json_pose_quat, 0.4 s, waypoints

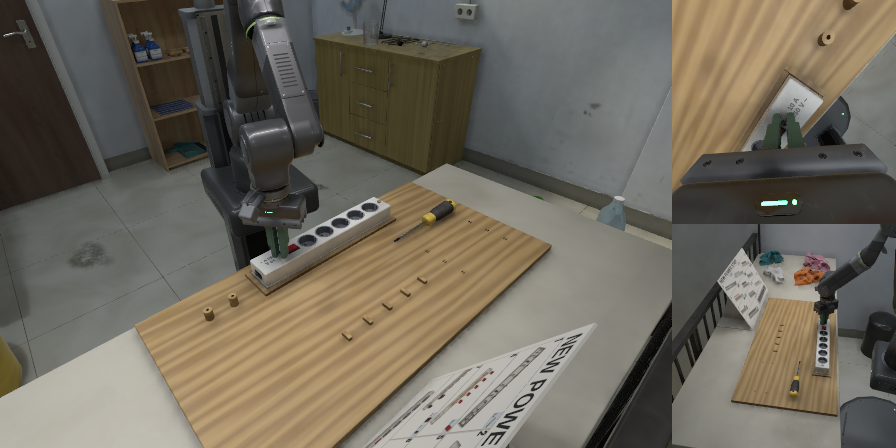R 434 -106 73, 0 0 -100, -67 -75 0, 8. Base. Camera 1012 -306 556, -71 41 -58, 52 86 -3
{"arm": {"position": [0.434, -0.106, 0.073], "rotation": [0.001, 0.934, -0.356, 0.000], "gripper": 0.008}, "base": [0.000, 0.000, 0.000]}

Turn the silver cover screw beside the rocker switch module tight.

{"arm": {"position": [0.433, -0.106, 0.073], "rotation": [0.001, 0.864, -0.503, -0.001], "gripper": 0.000}}
